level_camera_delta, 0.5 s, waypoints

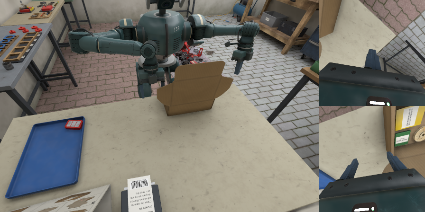R -28 500 544, 5 98 -21, 98 -1 20, 84. L 426 478 703, 4 98 -17, 80 7 60, 0. Base. Camera 618, 1 73 68, 100 -1 0

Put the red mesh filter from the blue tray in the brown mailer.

R303510454500510501500 L500500500500500500501 B500500500
